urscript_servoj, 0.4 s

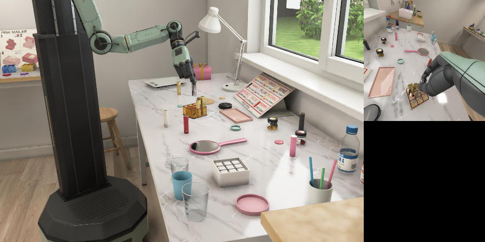R joints -63 9 94 -42 -95 109, 434 376 166, 25 25 -93, 70 -71 0, 4, tips 20 40 148, 21 73 149, 8 54 76, -14 52 67. Torso joints 779. Base. Camera 1695 -602 553, -76 55 -34, 59 80 -3
servoj([-1.1075, 0.1493, 1.6394, -0.7261, -1.6608, 1.9097])
rq_move(246)
set_thumb([0.020, 0.040, 0.148])
set_index([0.021, 0.073, 0.149])
set_middle([0.008, 0.054, 0.076])
set_ring([-0.014, 0.052, 0.067])
set_torso([0.779])
set_base([0.000, 0.000, 0.0000])

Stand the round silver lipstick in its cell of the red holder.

servoj([-1.1070, 0.1456, 1.5235, -0.7220, -1.5684, 1.9899])
rq_move(255)
set_thumb([0.023, 0.058, 0.143])
set_index([0.024, 0.057, 0.144])
